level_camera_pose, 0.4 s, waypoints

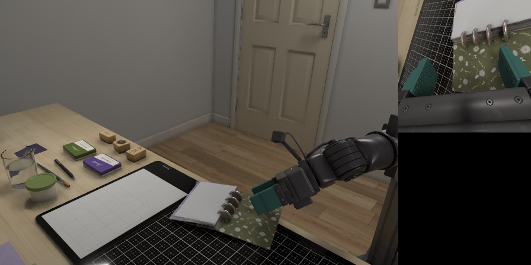R 128 400 543, -87 49 -3, 21 42 88, 94. Base. Camera 468, 0 42 91, 100 -1 0
R532600386413549497521542588094 B500500500

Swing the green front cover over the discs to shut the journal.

R536597392418543463510575565094
